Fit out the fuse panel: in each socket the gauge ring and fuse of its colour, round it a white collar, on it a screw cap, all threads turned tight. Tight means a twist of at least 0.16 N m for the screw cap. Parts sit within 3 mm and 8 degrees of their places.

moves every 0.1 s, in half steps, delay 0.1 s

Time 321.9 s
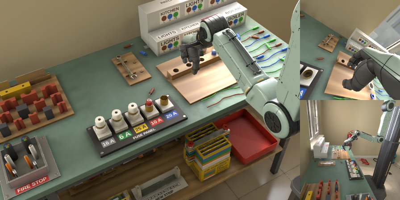C546 R531706500499600499477500597050t520521648i531591650m508591650r487548580e574664394

R607502570501516499500
R606502569501516499500
R606502569501516499500
R603508566503516497500
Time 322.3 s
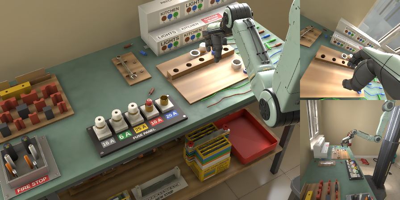C546 R554707515499600499488501599050t520521648i531591650m508591650r487548580e574663404

R594516560501516496500
R574534550500512497500
R555550538501508499500
R533558523501506499500
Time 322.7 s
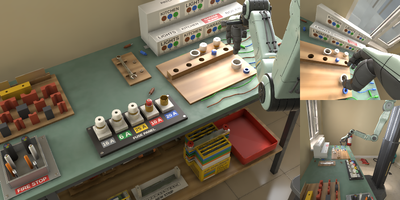C546 R573712528499600499498501600050t520521648i531591650m508591650r487548580e576661413

R517552511501504499500
R506536505
R500518500
R499508499
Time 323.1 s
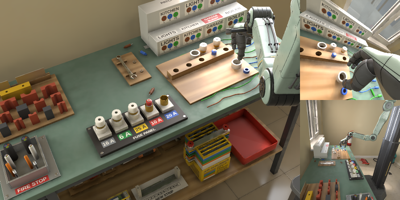C546 R576721530499600499501501600050t520521648i531591650m508591650r487548580e576661414

hold
hold
hold
hold
R500506500
